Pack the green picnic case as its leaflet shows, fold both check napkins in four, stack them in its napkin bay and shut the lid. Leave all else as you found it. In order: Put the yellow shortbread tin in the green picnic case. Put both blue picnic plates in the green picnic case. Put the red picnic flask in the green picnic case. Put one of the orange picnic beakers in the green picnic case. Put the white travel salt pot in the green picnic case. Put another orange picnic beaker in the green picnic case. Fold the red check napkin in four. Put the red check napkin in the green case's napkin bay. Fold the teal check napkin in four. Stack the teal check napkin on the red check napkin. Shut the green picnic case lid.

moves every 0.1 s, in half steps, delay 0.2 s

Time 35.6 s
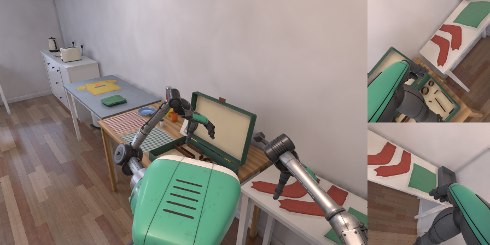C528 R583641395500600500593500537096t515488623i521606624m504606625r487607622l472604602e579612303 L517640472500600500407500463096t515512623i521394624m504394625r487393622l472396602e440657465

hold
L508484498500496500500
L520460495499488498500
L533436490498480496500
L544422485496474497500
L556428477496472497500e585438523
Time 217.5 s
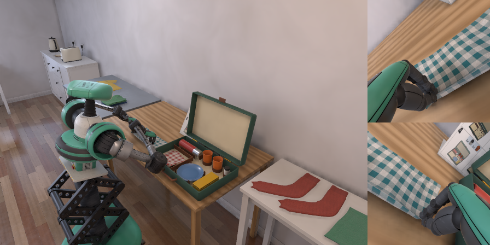C528 R439739615500600500579500561000t513537625i523543623m507549626r490543556l478542551e461713528 L403739664500600500421500439000t515463625i524453625m506453625r490457556l478458551e301674666

Rt501485501i500518500m499514501 Lt498515501i500483500m499483501r500501503
Rt500493501i499508500m500505501r500500502 Lt499507500i500493499m499493500r500500502l500501502
Rr500500502 Li500498499r500500502l500500501
Rl500500501 Lm500501500r500500502l500500501
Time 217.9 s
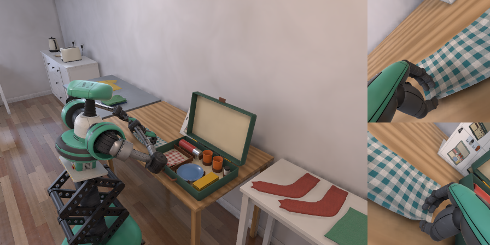C528 R439739615500600500579500561025t515527624i524566625m506568625r490540564l479539558e461713528 L403739664500600500421500439025t515473624i524434626m507433625r490459563l479461558e301674666

Lr500500502
R500498500t500499500i500501500m500501500 L499498498t500502500i500498500m500498500
R504484509500488500500t500494500i500506500m500506500 L501484497500512500500t500508500i500492500m500492500
R510468520500472500500t500492500i500507500m500508500 L504468494502528499500
R513460527501462502500 L506460490502538499500
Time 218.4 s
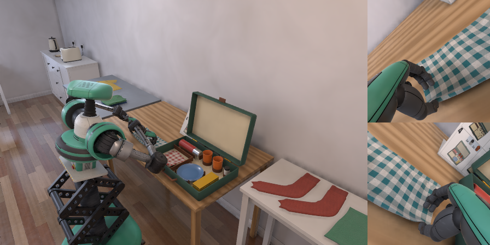C528 R439739615500600500579500561029t515525625i524569625m506569626r490540566l478539560e461713528 L403739664500600500421500439029t515475624i524431625m506431625r490460566l479461560e301674666

R514460533501460502500 L509462487502540499500
R514466538501462502500i500501500 L511466486502540499500
R513470540501462502500 L513470485502538499500
R512474543501462502500 L514474482500538500500
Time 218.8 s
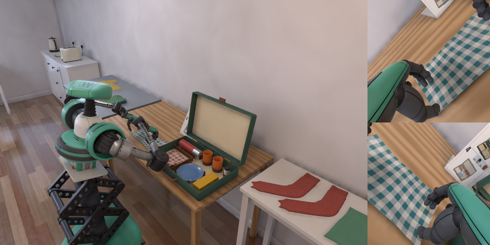C528 R442732621499600500562501578044t515518625i524576625m506576626r490540566l478539560e464708528 L405732662500600501409501459044t515482624i524424625m506424625r490460566l479461560e299673665

R510476544503460501500 L515476480500540500500
R509478547503460501500 L516480479502540499500
R508482547501462502500 L517482476502540499500
R506486548501462502500 L517486476502538499500
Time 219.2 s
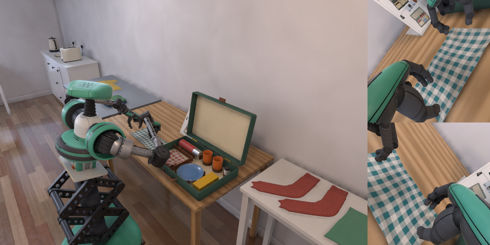C528 R444726630498600499538501593044t515517625i524576625m506577626r490540566l478539560e466704531 L408727658501600502401501486044t515483624i524424625m506424625r490460566l479461560e299672665

R503488547501462502500 L517490476502538499500
R500490547503462501500 L517492476500540500500
R500494545503462501500 L517494476500540500500
R498498541503462501500 L517496476502538499500e532494511
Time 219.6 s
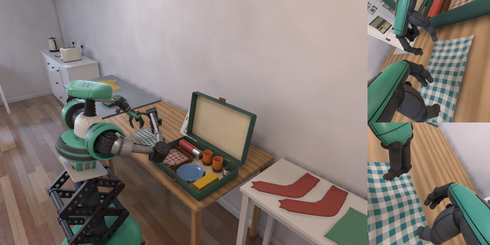C528 R445723640497600498510502599044t515517625i524576625m506577626r490540566l478539560e465701538 L412724653502600503401501515044t515483624i524424625m506424625r490460566l479461560e304672667

R494498538500460500500 L517498476502538499500
R491500536500460500500 L517500476502540499500
R488502530501462502500 L516504479503540501500
R485504525501462502500 L515504481502538499500
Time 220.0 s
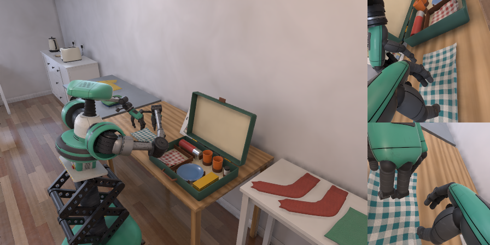C528 R444723649496600498482501598044t515517625i524576625m506577626r490540566l478539560e463698546 L416723648503600503409501542044t515483624i524424625m506424625r490460566l479461560e310671670

R483504520503462501500 L514504482500538500500
R478504515503462501500 L511506481500538500500
R475506508500462500500 L510506484502538499500
R482504504500474500500 L506504490502526499500
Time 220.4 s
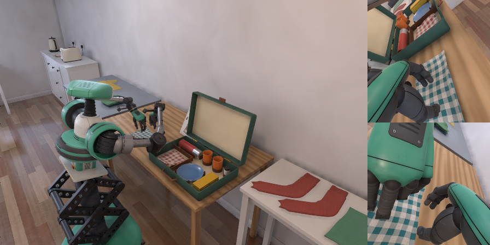C528 R441723654496600497455501589044t515517625i524576625m506577626r490540566l478539560e458696554 L419724644504600503425501566044t515483624i524424625m506424625r490460566l479461560e318672672

R492502502 L503502496
L501500497500502500500
R499500498500500500500
hold
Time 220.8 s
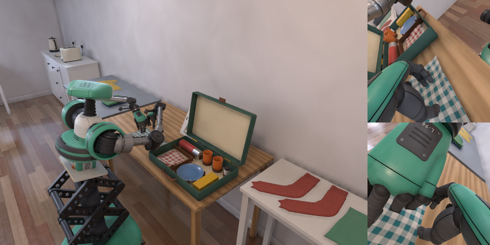C528 R438725656496600497439500579044t515517625i524576625m506577626r490540566l478539560e456695558 L420725642504600503439500579044t515483624i524424625m506424625r490460566l479461560e324673672

L498502501
R499522498 L498522501e498500501
R498548496e502518490 L496548500e500506500
R498562496 L497558499
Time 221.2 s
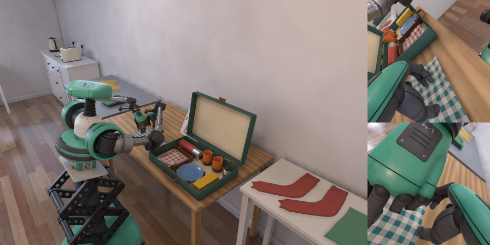C528 R438725655496600497439500579044t515517625i524576625m506577626r490540566l478539560e456695558 L420725642504600503439500579044t515483624i524424625m506424625r490460566l479461560e324674673

R499556498 L496556497
R496548497 L496548497
R499538498 L497536499
R500530500 L500530500
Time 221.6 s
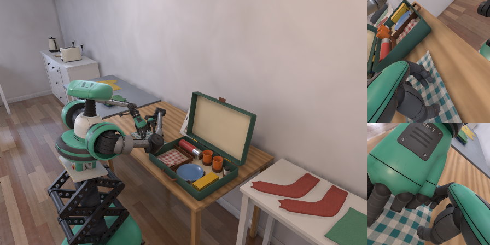C528 R437736655496600497439500579044t515517625i524576625m506577626r490540566l478539560e455700557 L420736642504600503439500579044t515483624i524424625m506424625r490460566l479461560e324676672

R500530500 L500530500
R500520500 L500522500
hold
hold
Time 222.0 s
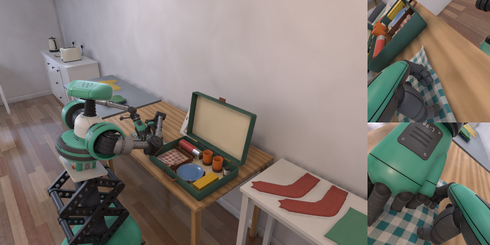C528 R437743655496600497439500579044t515517625i524576625m506576625r490540566l478539560e454703556 L420743642504600503439500579045t515483624i524424625m506424625r490460566l479461560e325678672

R500508500
Lt501499501
Rt500504500i500497500m500497500 Lt501496500i500502500m500503500
Rt500506500i500495500m500495500 Lt500495500i500504500m500505500
Ri500495500 Lt500495500
R502506499t500505500i500495500m500495500 Li500504500m500505500
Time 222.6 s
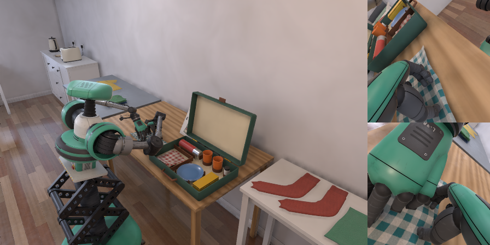C528 R437743655496600497439500579044t515517624i524576625m506576625r490540566l478539560e454703556 L420743642505600504439500579044t515483624i524424625m506424625r490460566l479461560e325679672

Rt500505500i500495500m500495500 Lt501496500i500504500m500505500
Rt500505500i500495500 Lt500496500m500505500
Rt500506500i500495500m500496500 Lt500495500i500504500m500505500
Rt500506500i500495500m500496500 Li500504500m500505500
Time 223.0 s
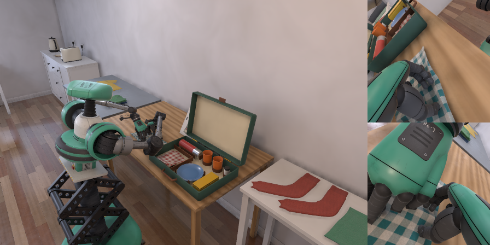C528 R437743655496600497439500579034t515520625i524569625m506570625r490540566l478539560e454703556 L420743641505600503439500579036t515480624i524427625m506431625r490460566l479461560e325679672

Rt500507499i500495500m500496500 Lt500494500i500504500m500505500
Rt500507499i500495500m500496500 Lt501494500i500504500m500505500
Rt500507500i500495500m500496501 Lt501493500i500504500m500505500
Ri500494500m500496500 Lt501492499i500504500m500505500
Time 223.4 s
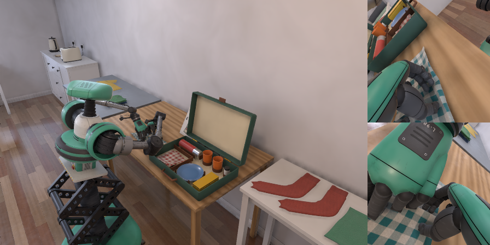C528 R437743654496600497439500579024t515525625i524563625m506565625r490540566l478539560e454703556 L420743641505600504439500579029t514478625i524430625m506437625r490460566l479461560e325679672

Rt500505500i500494500m500496500 Lt500492499i500504500m500505500
Rt500506500i500494500m500495500 Lt500492499i500504500m500505500
Rt500507499i500494499m500496500 Lt500495500i500504500m500505500
Rt500507499i500493499m500495500 Lt500496500i500504500m500505500
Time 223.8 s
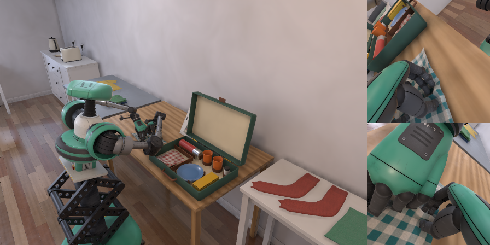C528 R437743655496600497439500579013t515530625i524556626m506560625r490540566l478539560e454703556 L420743642505600504439500579018t515472625i524434625m506443625r490460566l479461560e325679672

Rt500502499i499493498m500495500 Lt500496500i500504500m500505500
Ri499497499m500495500 Lt500495500i500504500m500505500
Rm500494500 Lt500494500i500504500m500505500
R502508499i499498499m500499499 Lt500493499i500504500
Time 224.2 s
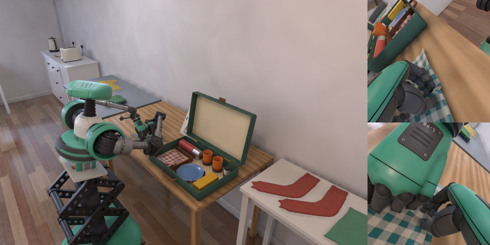C528 R437743655496600497439500579008t515532625i525553627m506555626r490540566l478539560e454703556 L420743641505600503439500579008t515467625i524439625m506449626r490460566l479461560e325679672

Rt501515496i498492497m499495497r500500499l501501499 Lt500492499i500505500m500502499
Rt502525491i496488495m499491494r500500497l501500497 Lt500496499i499505500
Rt504532487i495484493m499487492l501500497 Li499506500
Rm499488494r500500497l501500497 Lt500494499i499502500
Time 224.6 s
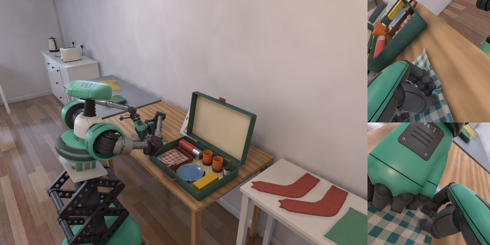C528 R437743655496600497439500579006t515531625i524552626m506553625r490540566l479539559e454703556 L420743641505600504439500579004t515466625i524442626m507451626r490460566l479461560e325679672

Rt503526489r500500497l501501497 Lt502483495i499506497m499508496r500500499l500500499
Lt503472490i498511495m498513493r500500497l501500497
Rt503527489r500500497l500500498 Lt504466485i497515493m497517490
Rr500501497l500500498 Lr500500497
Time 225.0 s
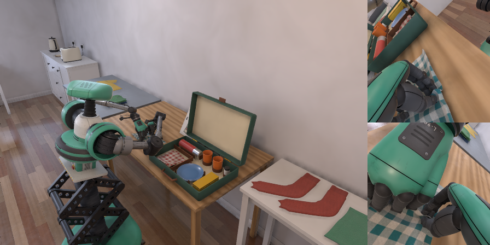C528 R437743655496600497439500579000t515537624i522550625m505551624r490540562l479539556e454703556 L420743641505600503439500579003t515465626i524444626m507450626r490460566l479461559e325679672

Rl500500498 Li497512495r500500497l501500497
Rt504527488i497485493m501488493r500501498l500501498
Rr500501498 Lr500500497
Ri496485494 Lr500499497l500500498
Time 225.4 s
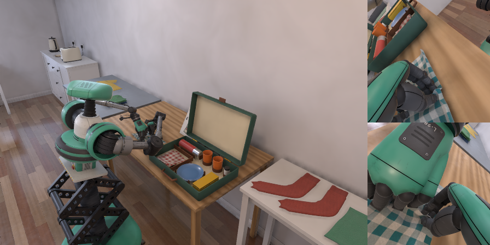C528 R437743655496600497439500579000t515537624i522550625m504551625r490540559l479540553e454703556 L420743642505600504439500579000t515463625i524447625m507450626r490460562l479461556e325679672

Ri493488495m503490495r500501499l500501499 Ll500500498
Lr500499498l500499498
Ri496485493r499501499 Lr500499498
Rr499501499 Ll500499499
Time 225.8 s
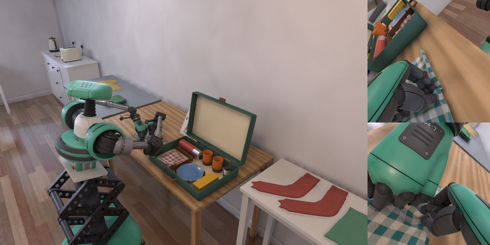C528 R437743655496600497439500579000t515539623i523549625m502549623r490541557l479541551e454703556 L420743642505600504439500579000t515463625i525448625m507450626r490459558l479461553e325679672

Lr499499499l500499499
Rt503527488m503490494 Lr499499499
Ll500499499
Ri494488494 Lr500499499
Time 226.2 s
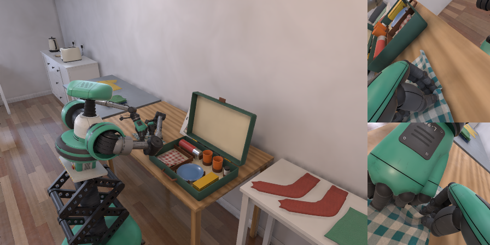C528 R437743655496600497439500579000t515538624i525548625m502549624r490542556l478541551e454703556 L420743642505600504439500579000t515463625i525448625m507450626r490458557l479459552e325679672

Rm501489494
Ri495486494
Ri498485493
hold
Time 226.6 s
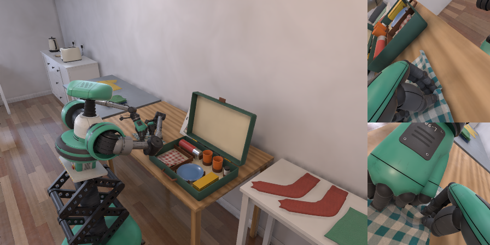C528 R437743655496600497439500579000t514538623i521549625m505550624r490542556l478541551e454703556 L420743642505600504439500579000t515463625i525448625m507450626r490457556l478458551e325679672

hold
hold
R503474501 L496476502
R503440501 L496442502
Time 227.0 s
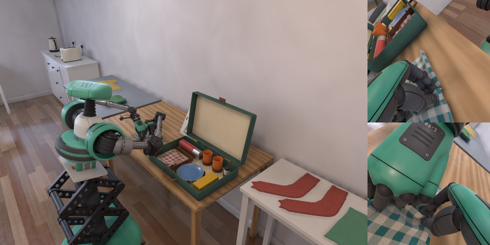C528 R437743655496600497439500579000t515537624i524548625m509551625r490542556l478541551e454703556 L420743642505600504439500579000t515463625i525448625m507450626r490457556l478458551e325679672

R503412501 L497416499e494468501
R501404497 L498408496
R501402497m496486492 L496406497
R502402499 L497408499
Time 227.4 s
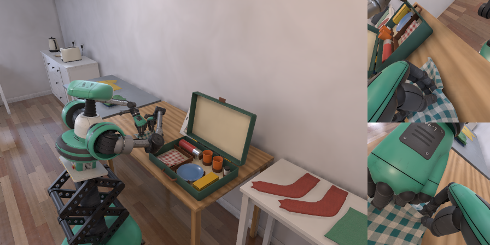C528 R437731655496600497439500579000t515538624i524548625m509551625r490542556l478541551e455700557 L420731642505600504439500579000t515463625i525448625m507450627r490457556l478458551e323675673

R502404499e509448514 L501408497
R505404493 L503408492
R514408478 L511412477
R523416460 L520420459501500502500e538468501
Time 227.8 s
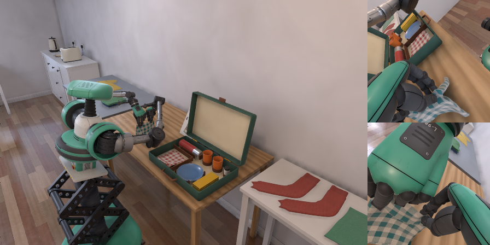C528 R437711654496600497439500579000t515538624i524549625m507551625r490542556l478541551e457691559 L420711641505600503439500579000t515463625i525448625m507450627r490457556l478458551e323670673

R535432440500498500500 L534438437e554468501
R546450422 L544456421501498502500e565466497
R554468409 L551472408
R556480404498498501500 L552484406498498501500
